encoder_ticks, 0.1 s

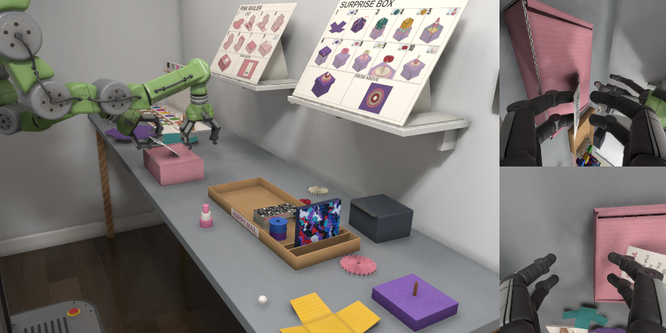R joints -12 20 53 32 147 122 -24, 622 -36 116, 8 19 -98, -100 7 -7, 77, tips 19 -47 147, 18 46 147, -18 47 146, -18 -47 147. L joints -41 -40 52 99 -6 -76 -122, 479 -3 135, 80 -13 -59, 59 -2 81, 17, tips 19 17 131, 18 -17 130, -18 -16 131, -18 17 130. Torso joints 702. Base. Camera 65 -1411 533, 46 83 -33, 88 -48 1
1907,2278,2650,2417,3726,3435,1774,77,19,-47,147,18,46,147,-18,47,146,-18,-47,147,1587,1591,2644,3179,1974,1181,658,17,19,17,131,18,-17,130,-18,-16,131,-18,17,130,702,0,0,2048

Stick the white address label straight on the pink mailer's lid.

1897,2369,2615,2322,3623,3471,1746,77,19,-46,147,18,47,147,-18,47,146,-18,-47,147,1600,1615,2599,3168,1896,1290,641,18,19,16,130,18,-17,130,-18,-16,130,-18,17,130,702,0,0,2048
